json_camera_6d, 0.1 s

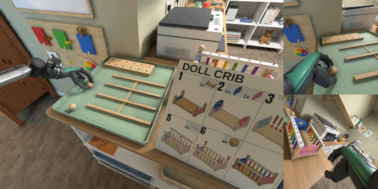R 636 -40 370, -3 47 88, -21 -87 46, 34, tips 15 22 124, 24 71 125, 6 71 125, -10 40 66, -21 39 60. L -275 -53 674, 54 66 52, -23 71 -67, 37, tips 15 -21 125, 24 -72 125, 7 -73 126, -10 -40 66, -21 -39 60. Base. Head 11 34. Camera 456, -4 -70 -71
{"right": {"position": [0.636, -0.040, 0.370], "rotation": [-0.978, 0.166, -0.127, -0.206, -0.866, 0.456], "gripper": 0.034, "thumb": [0.015, 0.022, 0.124], "index": [0.024, 0.071, 0.125], "middle": [0.006, 0.071, 0.125], "ring": [-0.010, 0.040, 0.066], "little": [-0.021, 0.039, 0.060]}, "left": {"position": [-0.275, -0.053, 0.674], "rotation": [0.810, -0.244, -0.534, -0.228, 0.707, -0.669], "gripper": 0.037, "thumb": [0.015, -0.021, 0.125], "index": [0.024, -0.072, 0.125], "middle": [0.007, -0.073, 0.126], "ring": [-0.010, -0.040, 0.066], "little": [-0.021, -0.039, 0.060]}, "base": [0.000, 0.000, 0.000], "head": [0.199, 0.599]}

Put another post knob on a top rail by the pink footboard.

{"right": {"position": [0.636, -0.040, 0.370], "rotation": [-0.978, 0.166, -0.127, -0.206, -0.866, 0.456], "gripper": 0.034, "thumb": [0.015, 0.022, 0.124], "index": [0.024, 0.071, 0.125], "middle": [0.006, 0.071, 0.125], "ring": [-0.010, 0.040, 0.066], "little": [-0.021, 0.039, 0.060]}, "left": {"position": [-0.274, -0.053, 0.674], "rotation": [0.808, -0.246, -0.536, -0.228, 0.707, -0.669], "gripper": 0.037, "thumb": [0.015, -0.021, 0.125], "index": [0.024, -0.072, 0.125], "middle": [0.007, -0.073, 0.126], "ring": [-0.010, -0.040, 0.066], "little": [-0.021, -0.039, 0.060]}, "base": [0.000, 0.000, 0.000], "head": [0.199, 0.599]}
